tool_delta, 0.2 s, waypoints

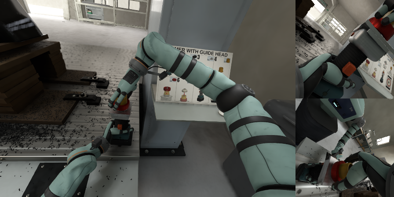R -60 256 318, -28 95 15, -47 0 -88, 62, tips 13 2 105, 18 77 105, 3 77 106. L -33 385 330, 92 0 39, 39 -1 -92, 21, tips 10 -11 107, 21 -48 99, 4 -41 99. Base. Head -24 20. Camera 483, 7 59 80, 99 -12 0

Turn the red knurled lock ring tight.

R500501499499501499499t500500500m500500500 L501500500500500501485t501482499i497512495m500509494 B500500500
